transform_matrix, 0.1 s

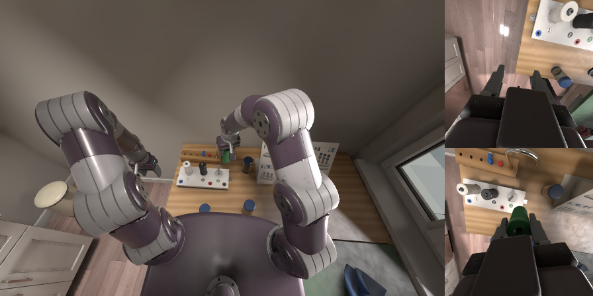R 451 14 324, 16 6 -98, 37 -93 0, 44. L 331 360 281, 1 1 -100, 0 -100 -1, 60. Base. Camera 16 7 942, 59 4 -81, 7 -100 0
right matrix: 0.915 0.370 0.162 0.451 0.365 -0.929 0.061 0.014 0.173 0.004 -0.985 0.324; gripper: 0.044
left matrix: 1.000 -0.002 0.009 0.331 -0.002 -1.000 0.006 0.360 0.009 -0.006 -1.000 0.281; gripper: 0.060
base: 0.000 0.000 0.000

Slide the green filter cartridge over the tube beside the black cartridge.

right matrix: 0.841 0.518 0.156 0.464 0.509 -0.855 0.095 0.049 0.183 -0.001 -0.983 0.311; gripper: 0.034
left matrix: 1.000 -0.003 0.009 0.331 -0.003 -1.000 0.006 0.359 0.009 -0.006 -1.000 0.282
